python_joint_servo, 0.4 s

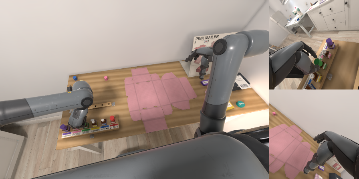R joints 6 16 24 138 26 -111 -2, 436 -382 321, 0 0 -100, 100 0 0, 96, tips 17 -13 122, 29 106 123, 6 107 125, -18 107 121. L joints 54 61 -84 121 84 -98 -141, 365 224 103, 5 0 -100, 82 -57 4, 14, tips 17 -25 123, 25 -67 125, 6 -45 64, -14 -43 57. Torso joints 769. Base. Camera 120 -16 711, 54 -12 -83, -21 -98 0
right.servo_j([0.111, 0.274, 0.411, 2.411, 0.446, -1.941, -0.039])
right.gripper.move(0.096)
right.move_thumb(0.017, -0.013, 0.122)
right.move_index(0.029, 0.106, 0.123)
right.move_middle(0.006, 0.107, 0.125)
right.move_ring(-0.018, 0.107, 0.121)
left.servo_j([0.948, 1.068, -1.459, 2.119, 1.461, -1.714, -2.453])
left.gripper.move(0.014)
left.move_thumb(0.017, -0.025, 0.123)
left.move_index(0.025, -0.067, 0.125)
left.move_middle(0.006, -0.045, 0.064)
left.move_ring(-0.014, -0.043, 0.057)
torso.move(0.769)
base.move(0.000, 0.000, 0.000)

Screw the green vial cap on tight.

right.servo_j([0.108, 0.273, 0.411, 2.412, 0.445, -1.939, -0.040])
left.servo_j([0.845, 1.194, -1.278, 2.024, 1.774, -1.437, -1.928])
left.gripper.move(0.019)
left.move_thumb(0.017, -0.023, 0.123)
left.move_index(0.025, -0.070, 0.125)
left.move_middle(0.006, -0.045, 0.069)
left.move_ring(-0.014, -0.040, 0.063)
